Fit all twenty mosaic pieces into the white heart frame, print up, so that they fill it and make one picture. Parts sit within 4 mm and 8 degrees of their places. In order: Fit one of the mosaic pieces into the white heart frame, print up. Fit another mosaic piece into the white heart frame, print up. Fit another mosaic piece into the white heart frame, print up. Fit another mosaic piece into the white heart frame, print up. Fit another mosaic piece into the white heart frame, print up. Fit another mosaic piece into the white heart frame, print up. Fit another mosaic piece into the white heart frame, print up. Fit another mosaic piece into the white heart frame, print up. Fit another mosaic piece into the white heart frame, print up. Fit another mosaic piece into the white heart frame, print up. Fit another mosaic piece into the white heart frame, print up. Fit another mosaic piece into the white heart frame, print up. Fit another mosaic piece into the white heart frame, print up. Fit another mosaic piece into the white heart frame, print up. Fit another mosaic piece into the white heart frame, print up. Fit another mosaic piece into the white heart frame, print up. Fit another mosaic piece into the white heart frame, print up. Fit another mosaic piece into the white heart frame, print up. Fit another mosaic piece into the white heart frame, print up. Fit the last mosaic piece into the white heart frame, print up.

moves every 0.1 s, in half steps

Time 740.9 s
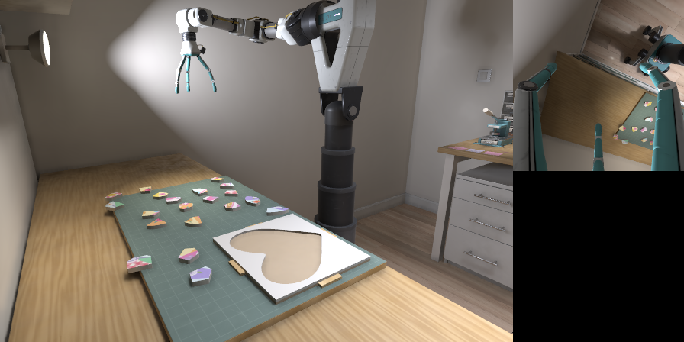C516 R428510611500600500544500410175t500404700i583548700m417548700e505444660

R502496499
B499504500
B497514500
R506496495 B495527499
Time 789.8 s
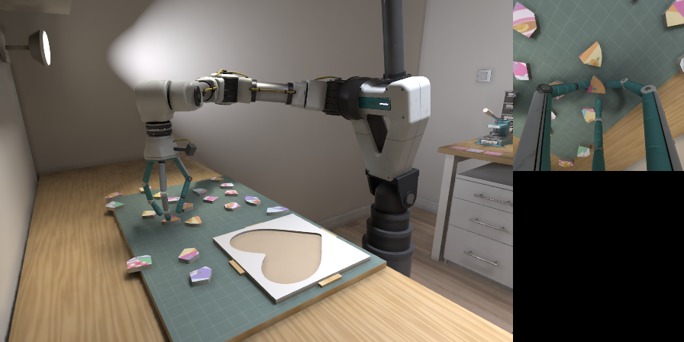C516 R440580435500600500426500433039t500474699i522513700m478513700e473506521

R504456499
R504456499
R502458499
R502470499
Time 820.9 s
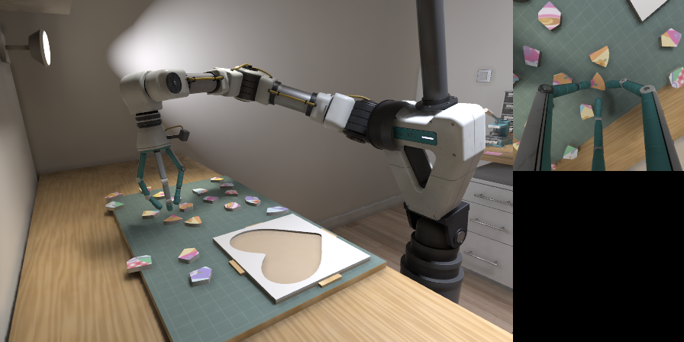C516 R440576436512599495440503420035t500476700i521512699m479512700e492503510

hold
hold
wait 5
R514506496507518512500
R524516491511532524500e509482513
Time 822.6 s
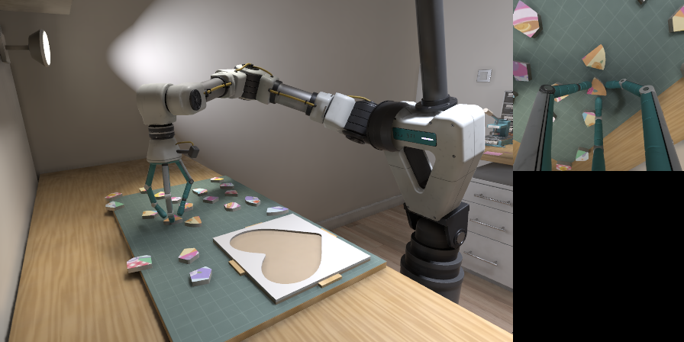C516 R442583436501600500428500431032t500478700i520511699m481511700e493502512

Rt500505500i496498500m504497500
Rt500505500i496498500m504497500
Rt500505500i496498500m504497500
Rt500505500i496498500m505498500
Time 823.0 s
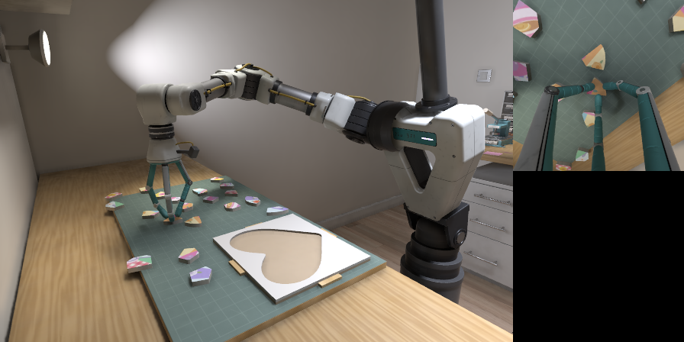C516 R442583436501600500428500431017t500486700i514508699m487507700e493502512

Rt500505500i496498500m505498500
Rt500505500i496498500m505498500
Rt500505500i496498500m504497500
Rt500505500i496498500m504497500
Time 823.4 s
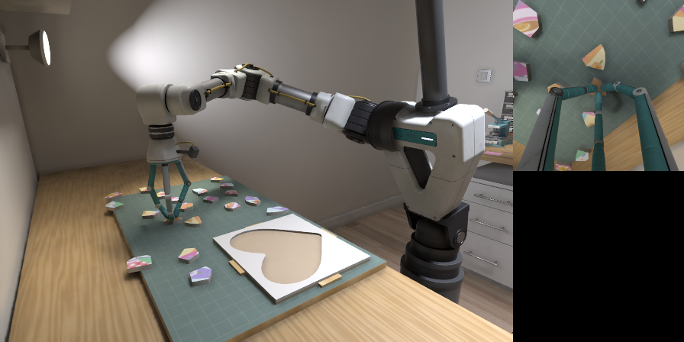C516 R442583436501600500428500431006t500492700i509506699m493505700e493502512

Rt500505500i496498500m504497500
Ri496498500
Ri496497500
Rt500504499i498498499m504497498
Rt500507497i494496497m508495496
hold
Rm507495497
Rt500506498i495497498
Rt500499499i500500499m501499498
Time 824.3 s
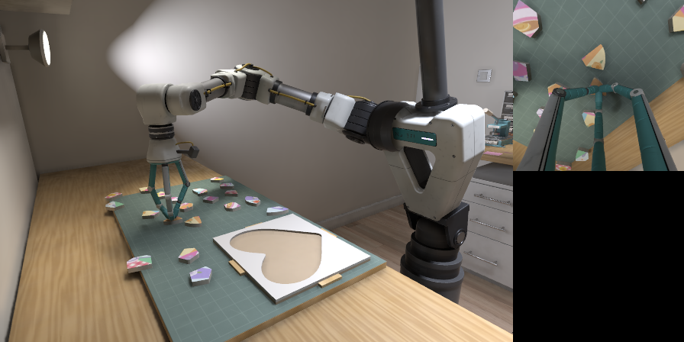C516 R442583436501600500428500431000t500496700i506504700m495503700e493502512

Rt500487500i510505500m490505500
Rt500480500i516509500m483509500
Rt500483500i514508500m484509500
hold
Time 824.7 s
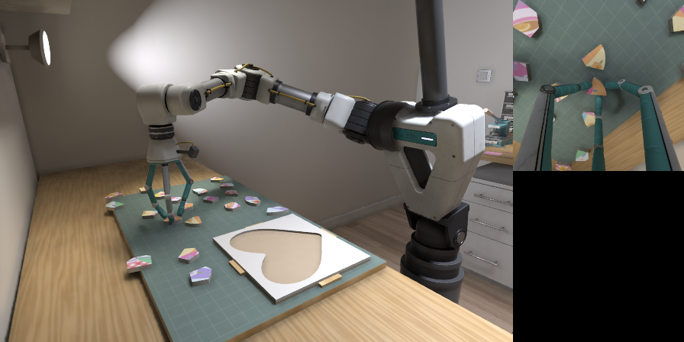C516 R442583436501600500428500431029t500478700i518510699m483510700e493502512

hold
hold
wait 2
R502488499
R502478499
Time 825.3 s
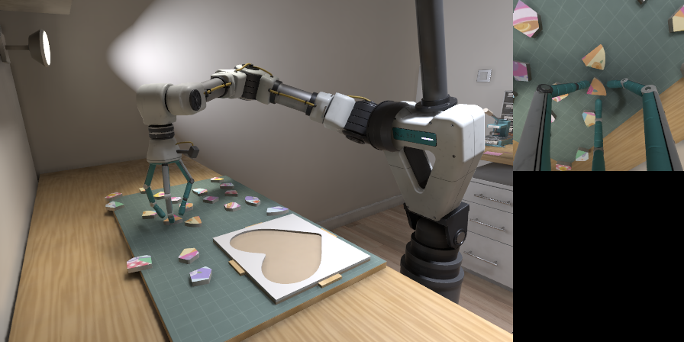C516 R442583436501600500428500431039t500474699i522513699m477513699e493502512

R502466499
R502458499502500499500
R501460498504502495500
R499466496505502491500
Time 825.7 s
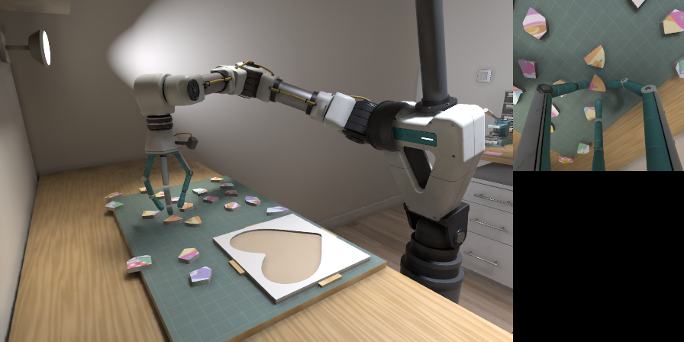C516 R442577436502600501428502431039t500474699i522513699m477513699e494500511

R499478496505502489500
R501488496505502489500
R501494496
hold
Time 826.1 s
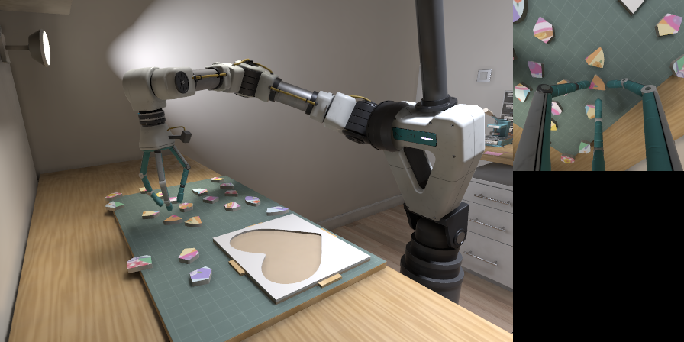C516 R442575435508600504427508432039t500474699i522513699m477513699e493499506

R502498499501500498500
hold
hold
hold
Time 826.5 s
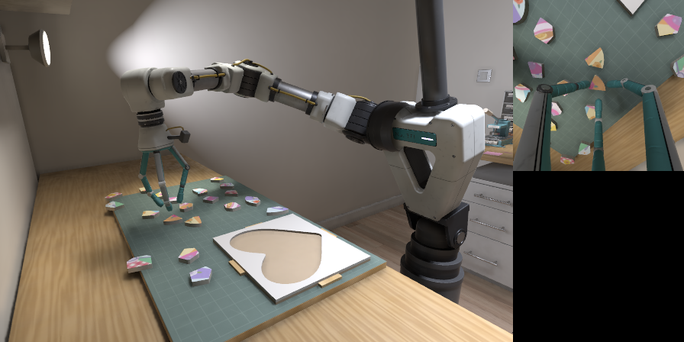C516 R442575435509600504427509432039t500474699i522513699m477513699e492499505

hold
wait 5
R505512504497500510500e502500520
R506526506492498519500
R506536506493498517500
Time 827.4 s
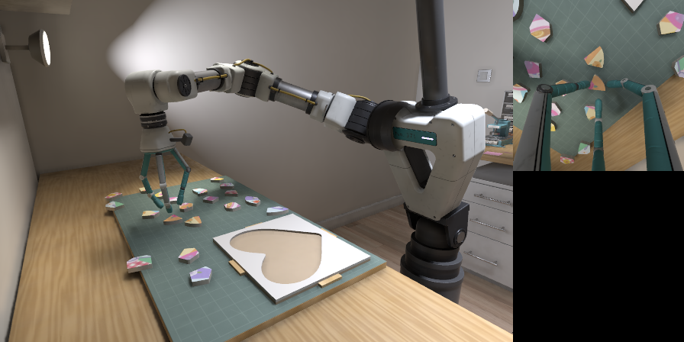C516 R442577435504600502427505432039t500474699i522513699m477513699e493499509

R506536502
R502530499
R503520497
R504508499
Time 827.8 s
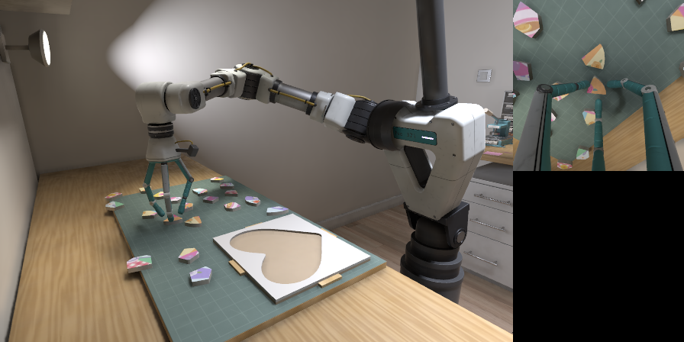C516 R442583436500600500427501431039t500474699i522513699m477513699e493501512

hold
hold
hold
Rt500504500i496498500m503498500
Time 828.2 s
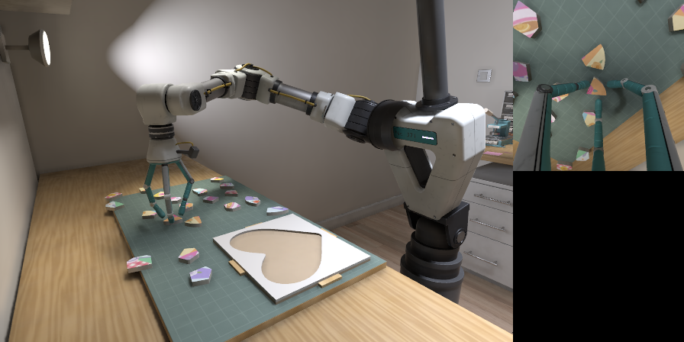C516 R442583436500600500427501431039t500474699i522513699m477513699e493502512

hold
Rt500504500i497498500m503498500
Rt500504500i497498500m503498500
Rt500504500i497498500m503498500
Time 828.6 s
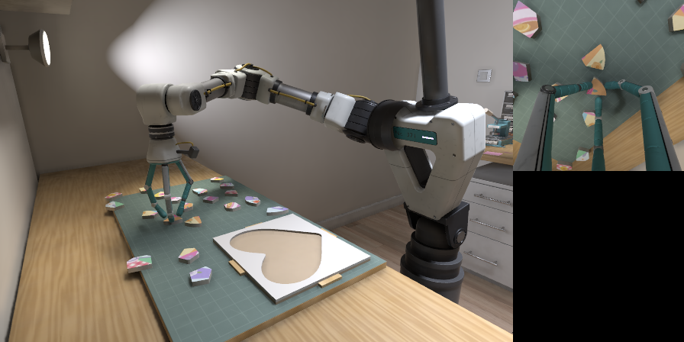C516 R442583436500600500427501431029t500480699i518510699m481511699e493502512

Rt500504500i497498500m503498500
Rt500504500i497498500m503498500
Rt500504500i497498500m503498500
Rt500504500i497498500m503498500
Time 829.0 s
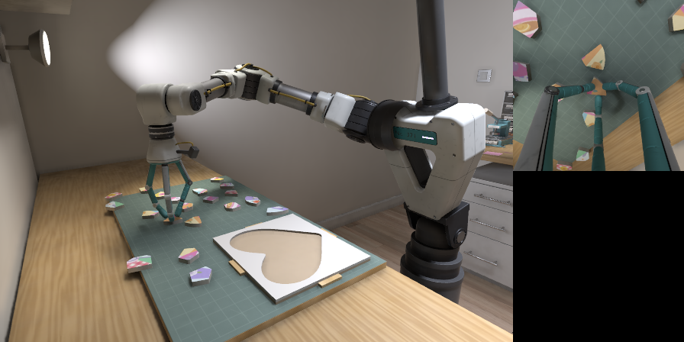C516 R442583436500600500427501431018t500486699i513507699m486508699e493502512

Rt500504500i497498500m503498500
Rt500504500i497498500m503498500
Rt500504500i497498500m503498500
Rt500504500i497498500m503498500
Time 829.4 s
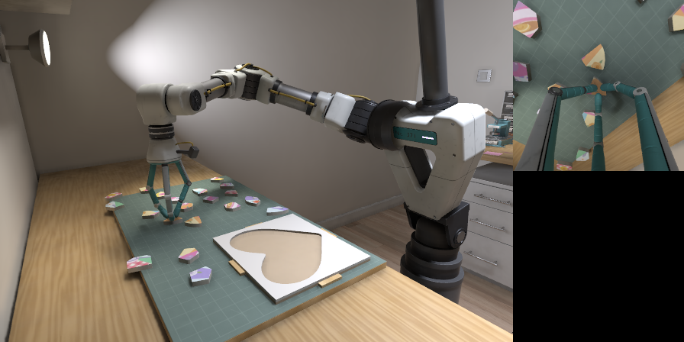C516 R442583436500600500427501431008t500491699i509505699m489506699e493502512

Rt500504500i497498500m503498500
Rt500504500i497498500m503498500
Rt500504500i497498500m503498500
Ri496498500m504499500
Ri496498500m504498500
Ri496497500m504498500
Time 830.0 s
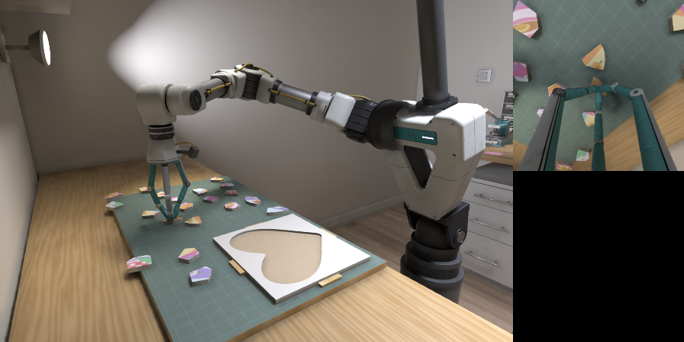C516 R442583436500600500427501431000t500495700i506504700m493504700e493502512

Rt500503499i497498499m502498499
Rt500506498i493496497m506496497
hold
Rt500506498
hold
Rt500503498i496497497m504498498
Rt500493499i505502499m495503499
Rt500482500i514507500m486508500
Rt500480501i517509501m484509501
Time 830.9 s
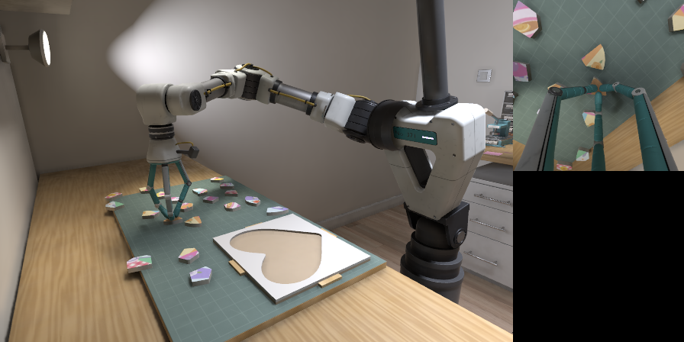C516 R442583436500600500427501431013t500487699i511506699m489507699e493502512

Rt500487500i512507500
hold
hold
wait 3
R502490499
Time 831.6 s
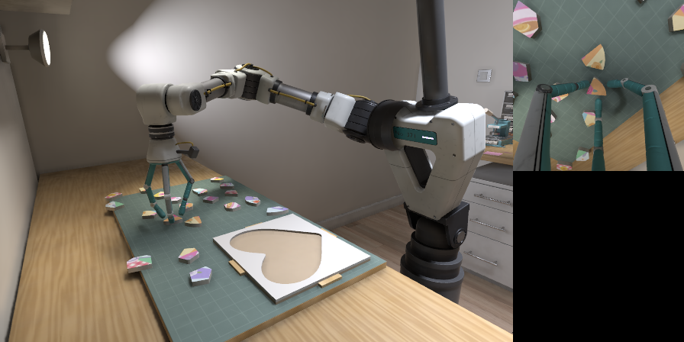C516 R442583436500600500427501431039t500474699i523513699m478513700e493502512

R502480499
R502466499
R503458497504502501500m501500500
R504458493510502503500t500501500i499500500m500500499
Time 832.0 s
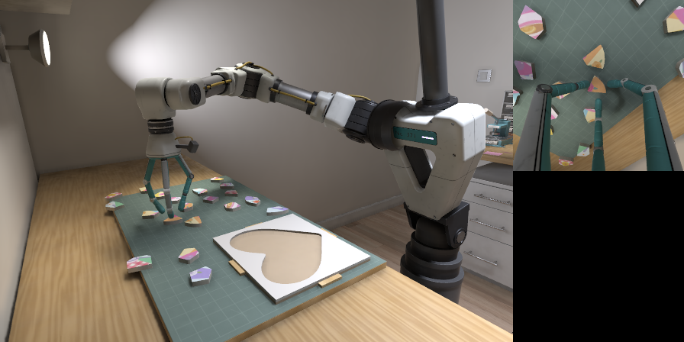C516 R442579436500600501427501431039t500474699i523513699m478513700e494500511

R507466490513504504500m500500499e500474465
R507478490516506503500m499500500
R507488492516506503500
R506496494512504502500
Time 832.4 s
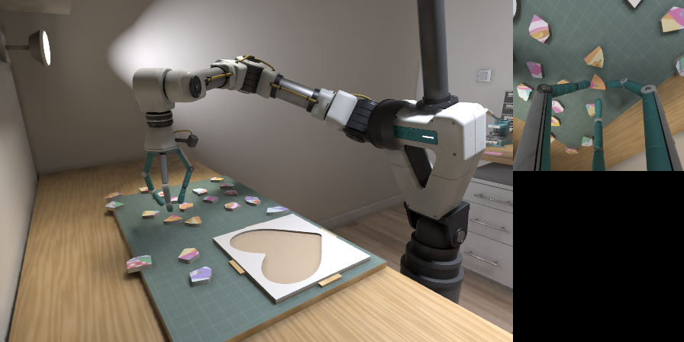C516 R442575435499600509425505434039t500475699i522513699m477513699e494496505

hold
hold
hold
hold
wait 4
